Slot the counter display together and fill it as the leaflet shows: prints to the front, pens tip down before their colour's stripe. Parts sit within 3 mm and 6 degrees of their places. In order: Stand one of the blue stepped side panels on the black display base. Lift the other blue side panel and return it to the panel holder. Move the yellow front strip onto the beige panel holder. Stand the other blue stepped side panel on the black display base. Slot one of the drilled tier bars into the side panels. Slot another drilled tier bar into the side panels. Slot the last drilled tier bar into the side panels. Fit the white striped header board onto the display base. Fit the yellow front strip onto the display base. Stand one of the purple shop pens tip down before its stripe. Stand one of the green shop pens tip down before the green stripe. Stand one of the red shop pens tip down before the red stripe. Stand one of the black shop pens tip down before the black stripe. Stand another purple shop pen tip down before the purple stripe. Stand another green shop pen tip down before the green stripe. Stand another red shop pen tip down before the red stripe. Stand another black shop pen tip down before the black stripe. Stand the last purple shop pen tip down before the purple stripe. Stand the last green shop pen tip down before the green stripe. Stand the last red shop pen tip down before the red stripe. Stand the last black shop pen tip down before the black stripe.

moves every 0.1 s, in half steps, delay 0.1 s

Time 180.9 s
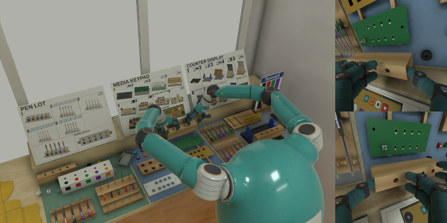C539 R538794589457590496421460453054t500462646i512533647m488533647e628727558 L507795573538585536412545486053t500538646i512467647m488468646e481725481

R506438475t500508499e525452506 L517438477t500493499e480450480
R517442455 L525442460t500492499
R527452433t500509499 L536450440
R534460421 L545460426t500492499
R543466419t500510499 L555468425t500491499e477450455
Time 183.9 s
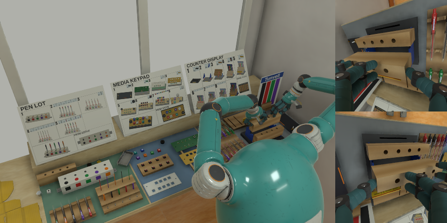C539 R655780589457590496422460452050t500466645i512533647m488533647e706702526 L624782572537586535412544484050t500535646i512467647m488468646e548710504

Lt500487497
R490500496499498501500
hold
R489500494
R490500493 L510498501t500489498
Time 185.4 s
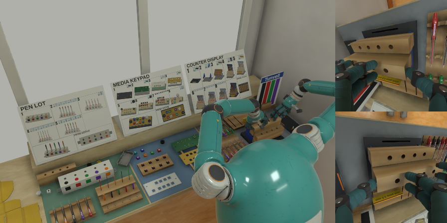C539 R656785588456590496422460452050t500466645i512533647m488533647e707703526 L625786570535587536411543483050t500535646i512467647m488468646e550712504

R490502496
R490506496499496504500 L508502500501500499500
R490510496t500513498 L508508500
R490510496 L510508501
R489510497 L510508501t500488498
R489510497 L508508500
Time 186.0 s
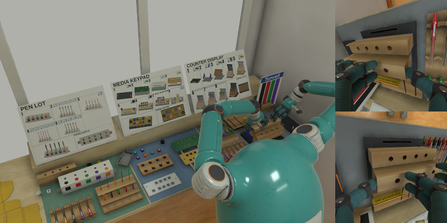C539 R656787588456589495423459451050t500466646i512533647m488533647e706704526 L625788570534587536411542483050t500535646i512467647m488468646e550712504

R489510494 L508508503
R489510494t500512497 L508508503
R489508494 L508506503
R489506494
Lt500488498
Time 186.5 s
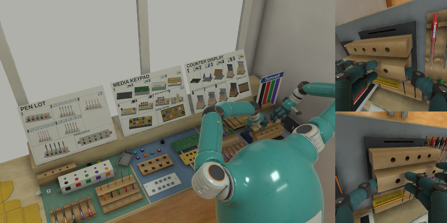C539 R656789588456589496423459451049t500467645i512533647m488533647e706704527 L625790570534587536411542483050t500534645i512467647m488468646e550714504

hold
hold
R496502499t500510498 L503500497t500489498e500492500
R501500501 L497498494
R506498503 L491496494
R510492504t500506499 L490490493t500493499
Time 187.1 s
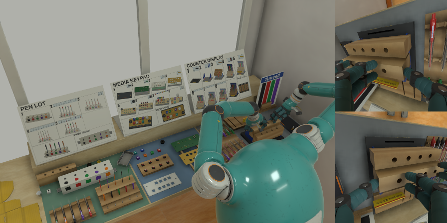C539 R657789588455589495423459451047t500469645i512533647m488533647e706705528 L624790570534587536411542483047t500531645i512467647m488468646e550712504

R507472504t500503500 L491470494t500497499
R501456501t500500501 L490454496t500501500
R483452497t500494502 L475452494t500507501
R458460495t500492501 L452460492t500508502
R418478489t500493501 L418478486t500507501e424458492
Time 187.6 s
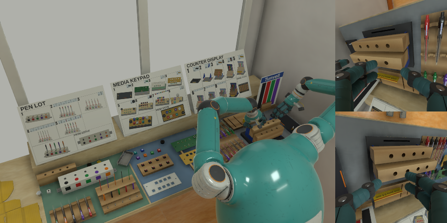C539 R657781589455589495424458450043t500473645i512533647m488533647e707703526 L620782568535586537411543484042t500527644i512467647m488468646e544705504

R388498482t500496500 L388496482e404462486
R374506479t500498500e472506537 L374504479t500502500e391474479
R374504479e463504543 L373504478e390484472
R374504479500502500500 L375506478e394492465
R377506479 L375506478e398498458
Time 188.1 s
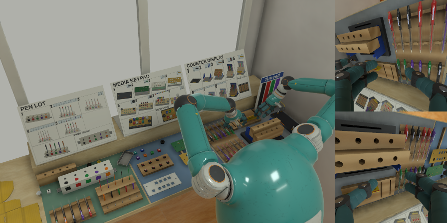C539 R628779584455589494424458450050t500466646i512533647m488533647e700704533 L591779563536586537412544484049t500534645i512467647m488468646e517697499

R377504479 L374504479e401502452
R375506478500500500500 L374508479499500499500e404510447
R374506479 L375508478e408516442
R375504481 L375502478e413520437
R377508479 L375506478e422522434
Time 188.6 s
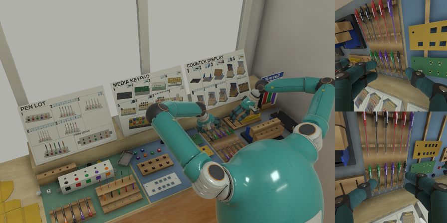C539 R593780578455589494423459451050t500466646i512533647m488533647e683706548 L556781557536585537412545484049t500534645i512467647m488468646e490698485

R375504478 L374504479e430522431
R377504479501502499500 L375506478e439526431
R377506479 L375506478e446528432
R375504481 L375504481e454526435
R377508479 L374506479e463526444
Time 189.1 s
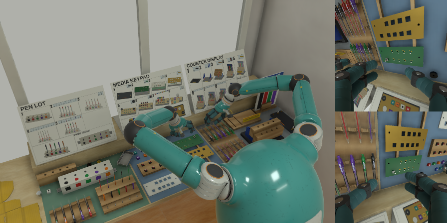C539 R562782573456590495423459452050t500466646i512533647m488533647e654708558 L525782551536586537412544484049t500534645i512467647m488468646e471704466

R375504481 L374502479e470522448
R377504479 L377504479e477522455
R377504479 L377504479500500500500e483522463
R381504481503500500500 L383504479e487522473
R397506482 L398506481e491518486
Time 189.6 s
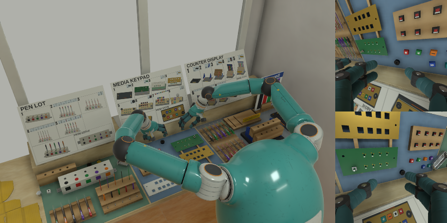C539 R524784566457590494422459452050t500466646i512533647m488533647e621713556 L486783545537585537412545484049t500534645i512467647m488468646e463711452

R416502485 L414504485500500500500e496516493
R435500489 L433502490e499514499
R450500493 L450502493500500500500e500510503
R472504497 L473502496
R492500500
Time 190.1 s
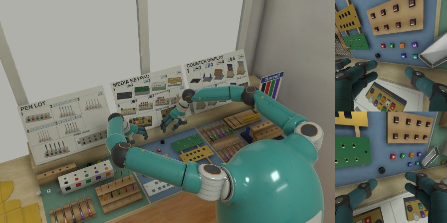C539 R502785562457590495422460452050t500466646i512533647m488533647e599719546 L464784541538585537412546484049t500534645i512467647m488468646e462716450

hold
L500500500
R500502500
hold
hold
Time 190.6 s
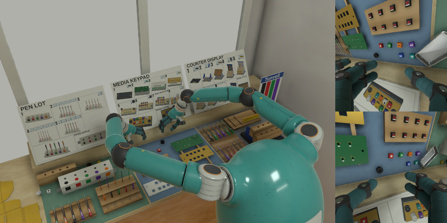C539 R501785562457590495422460452050t500466646i512533647m488533647e598719546 L463784541537585537412545484049t500534645i512467647m488468646e462716450

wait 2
L499500501
B500502500
B500505500
B501508500
B501511499
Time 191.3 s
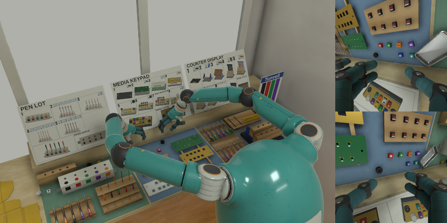C539 R501785562456590495422460452050t500466646i512533647m488533647e597719545 L463784540537585537412545484049t500534645i512467647m488468646e461716450

B501514499
B501516499
B502518500
B502520500
B502522499
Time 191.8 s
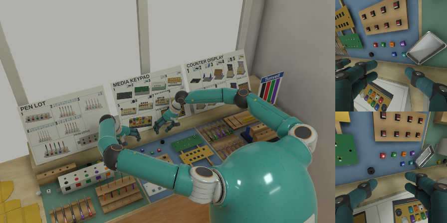C539 R494785559457590495422460452050t500466646i512533647m488533647e590719542 L456784538537585536412545484049t500534645i512467647m488468646e454716447

B502525499
B502527499
B502528499
B502530499
B502532499
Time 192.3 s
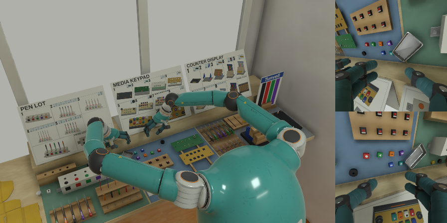C539 R481785554457590495422460452050t500466646i512533647m488533647e577719537 L442784533537585536412545484049t500534645i512467647m488468646e441716442

B503534499
B503535499
B503536498
B503537498
B503537499
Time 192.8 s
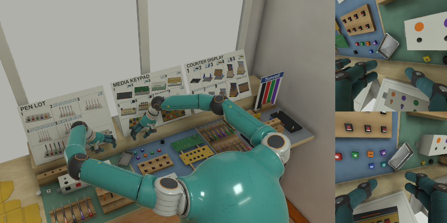C539 R464785547457590496422460452050t500466646i512533647m488533647e560719529 L425784526538585536412545485049t500534645i512467647m488468646e423716435

B503538499
B503539498
B503539498
B503539499
B503539499
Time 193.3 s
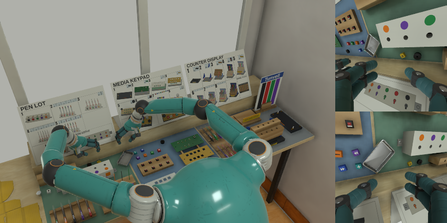C539 R445785539457590496421460453050t500466646i512533647m488533647e541719521 L406784519538585536412545485049t500534645i512467647m488468646e404716428

B503539499
B503538498
B503537498
B503537499
B503536499
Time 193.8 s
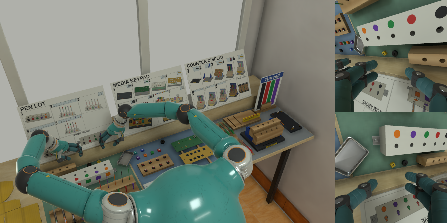C539 R425785532457590496421460453050t500466646i512533647m488533647e522719513 L387784511538585536412545486049t500534645i512467647m488468646e384716421

B503535499
B503533499
B503531499
B503530499
B502528499
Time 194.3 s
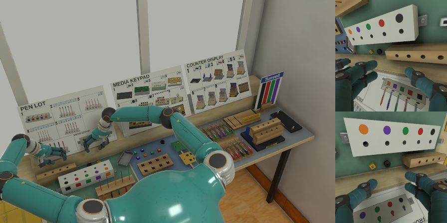C539 R408785525457590496421460454050t500466646i512533647m488533647e504719506 L369784505538585536412545486049t500534645i512467647m488468646e366716414

B502526499
B502525499
B502523499
B501520499
B501517499
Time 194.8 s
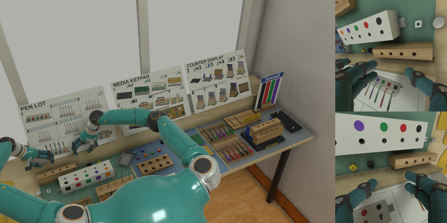C539 R395785520456590496421460454050t500466646i512533647m488533647e491719501 L356784500538585536412545486049t500534645i512467647m488468646e352716410

B501515499
B501513500
B501510500
B501507500
B501505500
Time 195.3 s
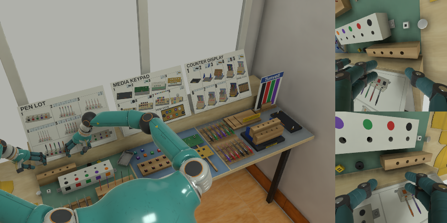C539 R388785518457590497421460454050t500466646i512533647m488533647e484719498 L349784498538585535412545487049t500534645i512467647m488468646e345716407

hold
hold
hold
R490530490500498500500 L497534494
R477562480 L490568490
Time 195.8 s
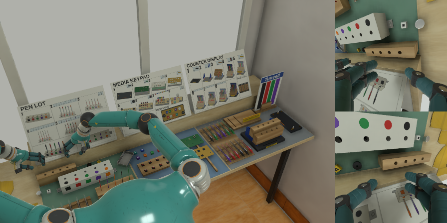C539 R387785517456590496421460454050t500466646i512533647m488533647e483719498 L348784497538585535412545487049t500534645i512467647m488468646e344716407

R473570479500498500500 L489576489
R480554486501498501500 L493562493
R491544492 L497548497
R497534497 L501534499e504514510
R499518501 L501518501
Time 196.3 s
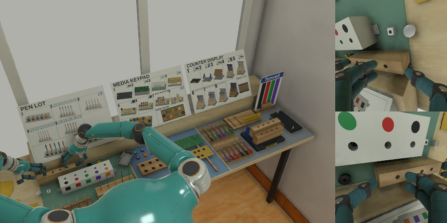C539 R382800513456590496422460453050t500466646i512533647m488533647e476729493 L346801495539585535412545487049t500534645i512467647m488468646e344726407

hold
hold
hold
R500500500
hold
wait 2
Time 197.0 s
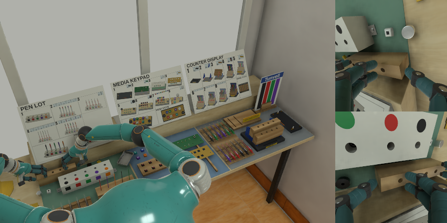C539 R382803513456590496422460453050t500466646i512533647m488533647e476731492 L346804495538585535412545487049t500534645i512467647m488468646e345726408

L501498499
hold
L500500500
hold
R499500499 L501500501
R494500497 L506500503
R492500497 L508500503
R490500496 L508500503
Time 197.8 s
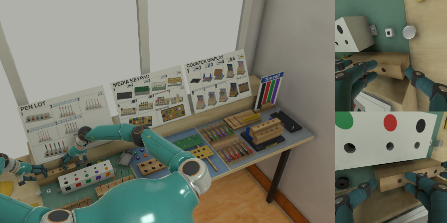C539 R381803513456590496422460453050t500466646i512533647m488533647e475731491 L347803495538585535412545487049t500534645i512467647m488468646e344726408

R490500496 L508500503
R489498497 L510500504
R490494496500498500500 L510496504
R493486496t500503500 L507488504
R494474497t500505500 L506474503t500496500
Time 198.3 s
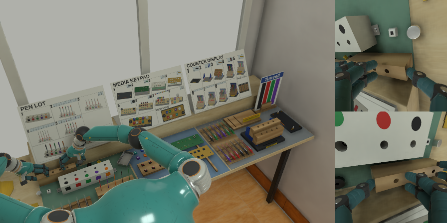C539 R379802512457590496421460453053t500463646i512533647m488533647e472732489 L349803496538585536412545486052t500537645i512467647m488468646e344725408

R497460497t500507499 L504458501t500494500
R499448496t500508499 L504448501t500493500
R499440496t500509499 L507440501
R507436496497500503500t500509499 L517432500499500501500t500492499e497454492
R523438494494500509500t500509499 L531426500496500507500t500492499e500442492
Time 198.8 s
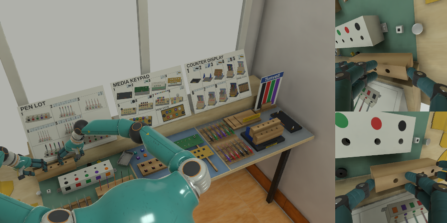C539 R379791512457590496422460452053t500462646i512533647m488533647e474724491 L349792496538586535412545486053t500538646i512467647m488468646e344720406

R542442491492500517500t500510499 L552418498493502513500t500491499e506436494
R562446488487498524500 L576412497489502520500t500491499
R573448485483498528500 L590412494486500526500t500490498
R578454484483498528500t500510498 L595416492486500526500
R575450484485498530500t500511498 L595416495486500526500t500490498
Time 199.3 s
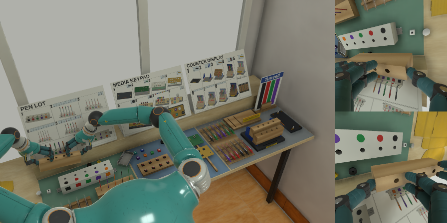C539 R393776511444582489429445456052t500464646i512533647m488533647e499715505 L363771494523593528406529482052t500537646i512467647m488468646e346701405

R572452481485498530500 L595418495486500526500e543430539
R571452483485498530500 L596420494487500527500t500491499e551430545
R569450481485498530500t500511498 L596420494487500527500t500490499e560434551
R552460484487498524500 L575440495489500520500e551452542
R523480491t500511498 L540474497e526480522
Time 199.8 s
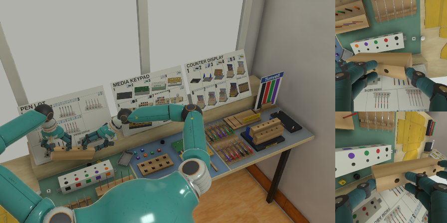C539 R414763508425563480446424464051t500465645i512533647m488533647e531717510 L386748492497599516402501479050t500535645i512467647m488468646e358683414

R497490494497498506500t500511498 Le509492506
hold
R493490496 L506500503
hold
Rt500512499 B500498500
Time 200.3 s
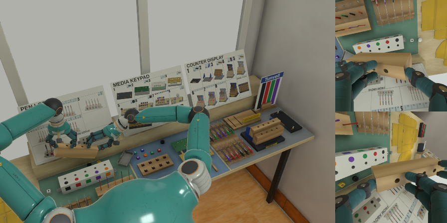C539 R417761507422558477450420466051t500465645i512533647m488533647e536719510 L390744491493599513402496479049t500534646i512467647m488468646e361680417

B500495500
B499492500
Rt500512498 B499490500
B499488500
B499485500
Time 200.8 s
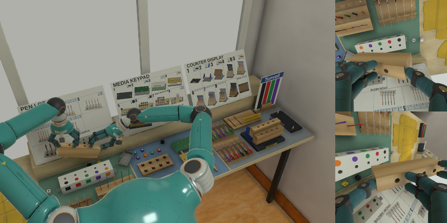C539 R420761508422558477450420467051t500465646i512533647m488533647e539719511 L393744493493599513402496479050t500534646i512467647m488468646e364680418

B499482501
B499480501
Rt500513497 B499478500
B498476500
B498474500
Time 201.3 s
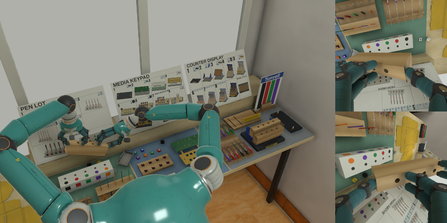C539 R429761512422558477450420466050t500466646i512533647m488533647e549719515 L402744496493599513402496479050t500534646i512467647m488468646e373680422

Lt500491498 B498472501
B498471501
B498469501
Rt500511498 B498467500
B497466500
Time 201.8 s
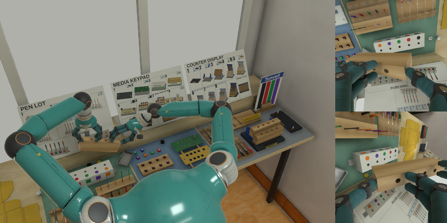C539 R442761517422558477450420466049t500467645i512533647m488533647e563719521 L415744501493599513402496479050t500535645i512467647m488468646e388680427

B497465500
B497463501
Rt500510498 Lt500490498 B498462501
B498462501
B497462500
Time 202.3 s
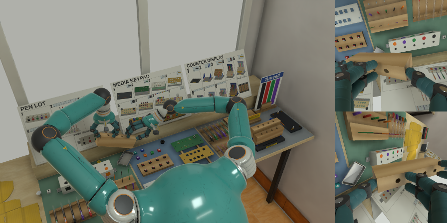C539 R462761525422558477450420466049t500467645i512533647m488533647e582719528 L435744509493599513402496479050t500535645i512467647m488468646e407680434

Lt500490499 B497461500
B497461501
B497461501
B497461501
B498461501
